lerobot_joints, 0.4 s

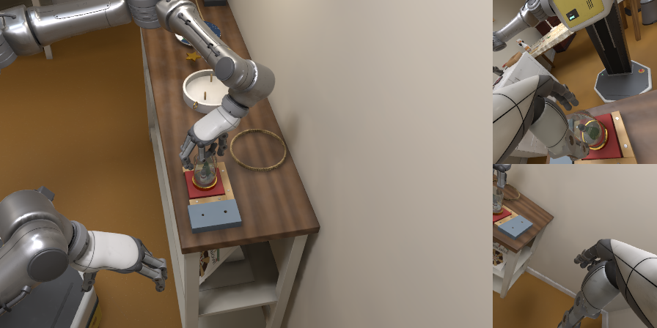R joints 63 77 -35 110 -97 78 -152, 571 -255 203, 0 0 -100, 94 34 0, 104, tips 9 -10 133, 25 112 135, 7 113 135, -11 113 131. L joints 94 49 -82 77 140 -90 -92, 633 146 117, -1 0 -100, 75 67 0, 68, tips 12 -9 134, 25 -93 136, 7 -94 135, -11 -43 72. Torso joints 619. Camera 793 -674 995, -5 68 -73, 98 16 8
{"right_j1.pos": 63.0, "right_j2.pos": 76.8, "right_j3.pos": -35.1, "right_j4.pos": 109.9, "right_j5.pos": -97.2, "right_j6.pos": 78.1, "right_j7.pos": -152.2, "right_grip.pos": 100, "right_thumb_x.pos": 8.8, "right_thumb_y.pos": -10.0, "right_thumb_z.pos": 133.1, "right_index_x.pos": 24.9, "right_index_y.pos": 112.3, "right_index_z.pos": 134.9, "right_middle_x.pos": 6.5, "right_middle_y.pos": 112.7, "right_middle_z.pos": 135.3, "right_ring_x.pos": -11.4, "right_ring_y.pos": 113.1, "right_ring_z.pos": 131.3, "left_j1.pos": 94.0, "left_j2.pos": 48.6, "left_j3.pos": -82.0, "left_j4.pos": 76.7, "left_j5.pos": 139.8, "left_j6.pos": -89.7, "left_j7.pos": -92.3, "left_grip.pos": 66, "left_thumb_x.pos": 11.8, "left_thumb_y.pos": -9.1, "left_thumb_z.pos": 133.9, "left_index_x.pos": 25.4, "left_index_y.pos": -93.1, "left_index_z.pos": 135.9, "left_middle_x.pos": 6.8, "left_middle_y.pos": -93.7, "left_middle_z.pos": 135.4, "left_ring_x.pos": -10.5, "left_ring_y.pos": -43.4, "left_ring_z.pos": 71.6, "t1.pos": 618.8}

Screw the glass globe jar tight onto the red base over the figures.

{"right_j1.pos": 63.1, "right_j2.pos": 76.8, "right_j3.pos": -35.1, "right_j4.pos": 109.9, "right_j5.pos": -97.1, "right_j6.pos": 78.2, "right_j7.pos": -152.2, "right_grip.pos": 100, "right_thumb_x.pos": 8.8, "right_thumb_y.pos": -9.9, "right_thumb_z.pos": 133.1, "right_index_x.pos": 24.9, "right_index_y.pos": 112.2, "right_index_z.pos": 134.9, "right_middle_x.pos": 6.5, "right_middle_y.pos": 112.7, "right_middle_z.pos": 135.4, "right_ring_x.pos": -11.4, "right_ring_y.pos": 113.0, "right_ring_z.pos": 131.4, "left_j1.pos": 93.1, "left_j2.pos": 48.4, "left_j3.pos": -83.6, "left_j4.pos": 77.5, "left_j5.pos": 139.6, "left_j6.pos": -87.0, "left_j7.pos": -93.3, "left_grip.pos": 66, "left_thumb_x.pos": 11.6, "left_thumb_y.pos": -9.3, "left_thumb_z.pos": 133.9, "left_index_x.pos": 25.4, "left_index_y.pos": -93.3, "left_index_z.pos": 135.9, "left_middle_x.pos": 6.8, "left_middle_y.pos": -93.3, "left_middle_z.pos": 134.7, "left_ring_x.pos": -10.5, "left_ring_y.pos": -43.4, "left_ring_z.pos": 71.9, "t1.pos": 618.2}
